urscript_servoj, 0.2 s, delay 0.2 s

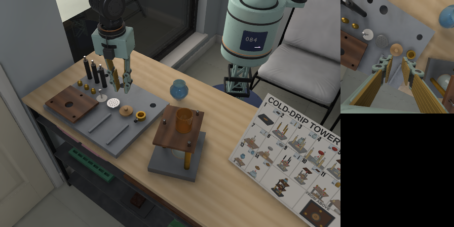R joints 43 47 89 1 45 -34, 664 -587 1014, 0 1 -100, 17 99 1, 28. Torso joints 223. Base. Camera 1479 -336 1774, -67 -5 -74, -8 100 1
servoj([0.7503, 0.8255, 1.5470, 0.0152, 0.7785, -0.5916])
rq_move(214)
set_torso([0.223])
set_base([0.000, 0.000, 0.0000])

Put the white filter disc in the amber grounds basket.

servoj([0.8652, 0.8997, 1.5022, -0.0050, 0.7396, -0.6912])
set_base([0.000, 0.000, -0.0001])
